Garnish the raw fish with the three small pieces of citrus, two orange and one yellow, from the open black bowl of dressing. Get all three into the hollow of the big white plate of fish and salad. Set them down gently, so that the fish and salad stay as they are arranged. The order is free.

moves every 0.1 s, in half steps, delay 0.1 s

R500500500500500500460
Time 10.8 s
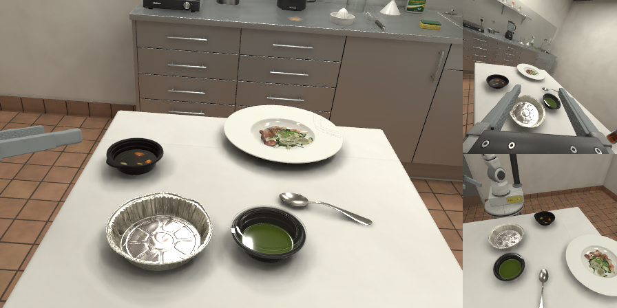C531 R447573371565519574575469442080e365506375

R502504505499496502460
R507510514496490505462
R512516527491482509500
R516522538490474513500
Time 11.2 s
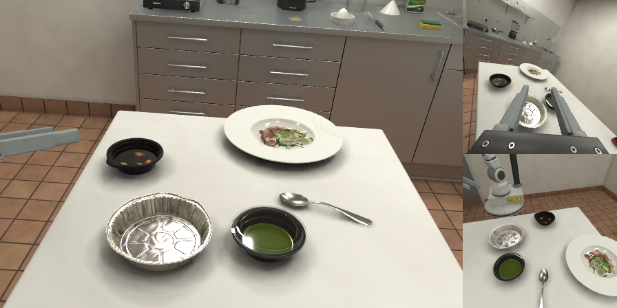C531 R448575374558523578580470449038e367506374

R517528545486470516500
R517530549485470515500
R517532556483472514500
R518534554481474513500
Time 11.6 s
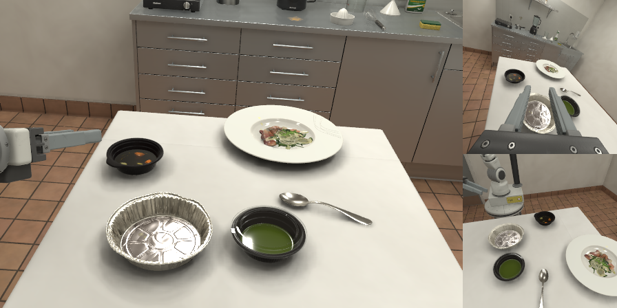C531 R452582385537538585592476471038e373508373

R518536558478474514500
R515536564478476514500
R515538570475476513500
R513542574474478510500
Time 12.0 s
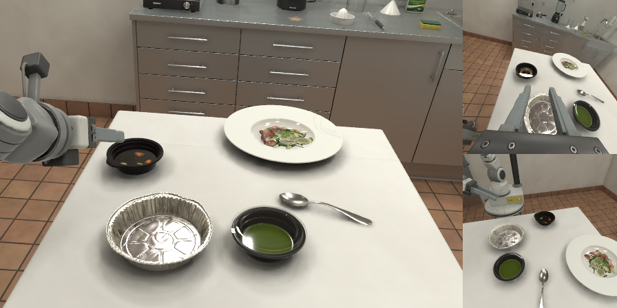C531 R456589398516555582598483492038e379509375

R511544579471482511500
R508546585469486510500
R507546588466490507500
R503548591466492507500
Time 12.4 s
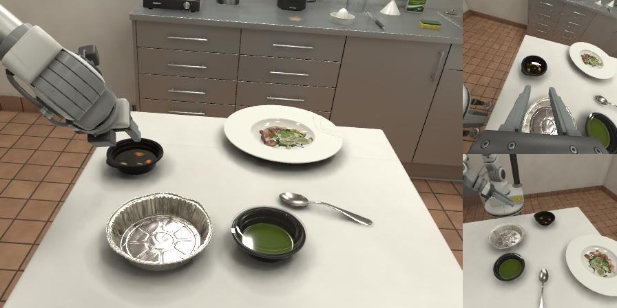C531 R458599416502573569599490507038e384509381

R499548591467498505500
R497548591467504505500
R491546590467508505500
R489546589468512503500
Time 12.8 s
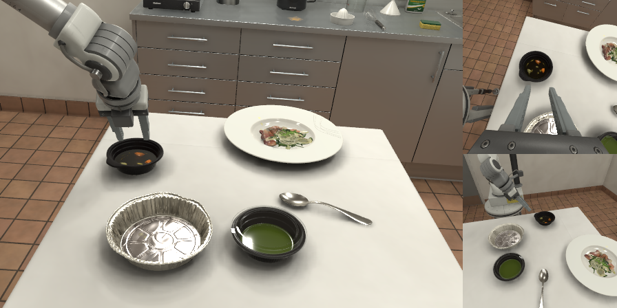C531 R457610436499587549600497507038e386510391

R487544584471516502500
R485542583470520504500
R485536574474520504500
R486528555481516503500
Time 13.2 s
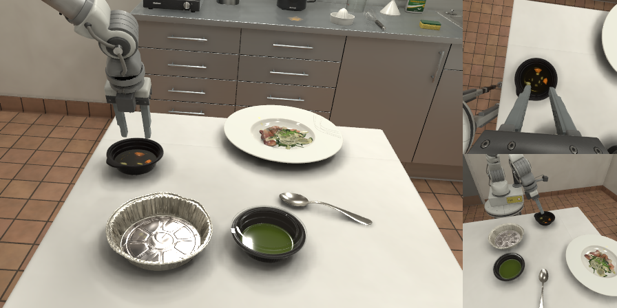C531 R454619454501596529600500495038e389512402

R492516532488512501500
hold
hold
hold
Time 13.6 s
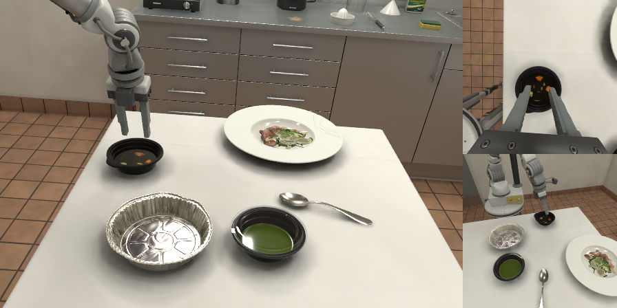C531 R453621458502597524600500490038e390513406

R499502502500498500497
R498514504498496499496
R497532507496494500500
R497552512493494501497
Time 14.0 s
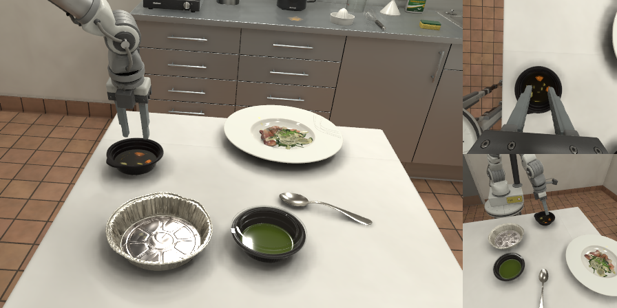C531 R453624459502597522600500493034e392514407

R499564513493494501500
R499558513
R499544508498498499497
R500530504
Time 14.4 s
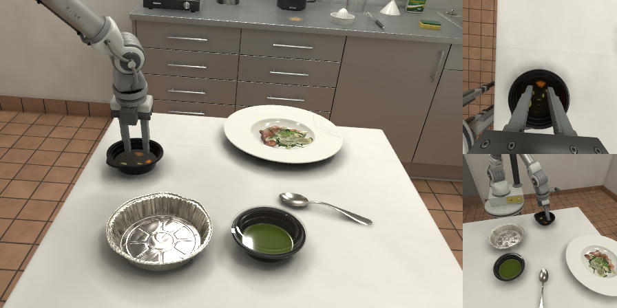C531 R453636461500598519600500496028e398518412

R500520504
R499510506
R499504508500500500497
hold
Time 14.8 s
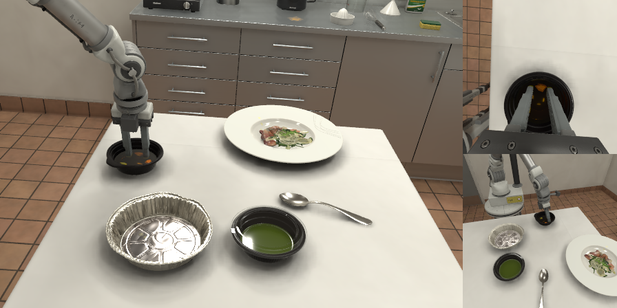C531 R453639462501598519600500496025e400519413

R501502503500500500497
hold
R501500503500500500497
hold
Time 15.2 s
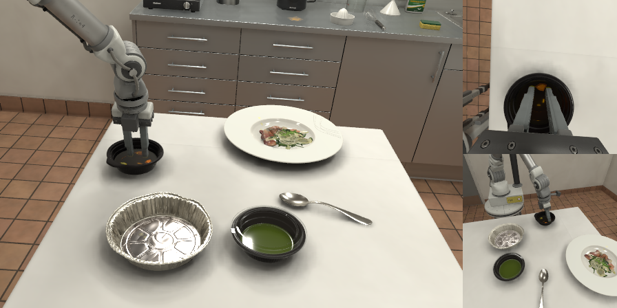C531 R453639463501598519600500496022e400520414

hold
hold
hold
R500490496
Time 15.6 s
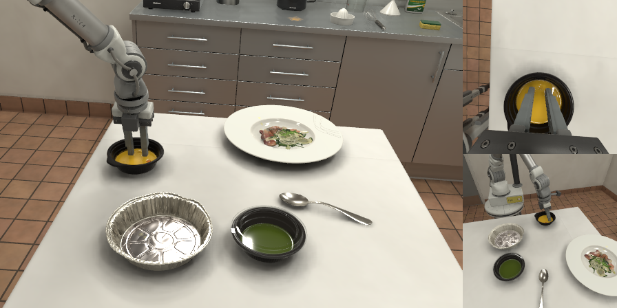C531 R453639463501598519600500496021e400520414

R500478491
R499462487
R500452485
R499452487
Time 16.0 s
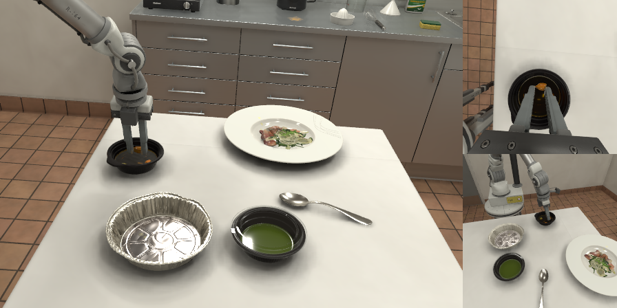C531 R453632460501598519600500496021e396517411

R500462491
R500478496
hold
hold
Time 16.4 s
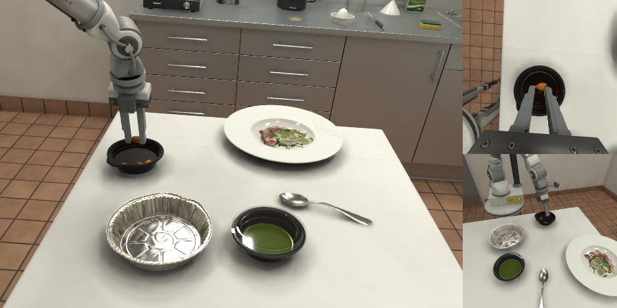C531 R453626459501598519600500496021e393515410

hold
hold
hold
R511494505506506501500
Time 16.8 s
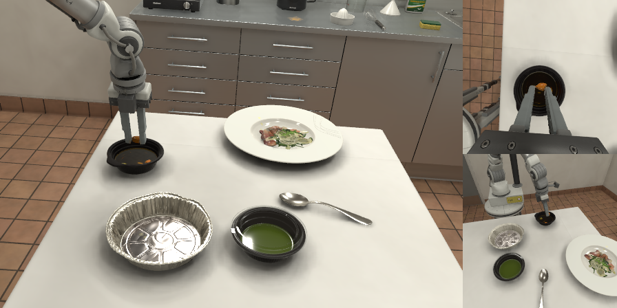C531 R453626459501598519600500496021e393515410

R526488511512510499500
R543484517519516497500
R553480524523522497500e522508479
R564480524524526495500
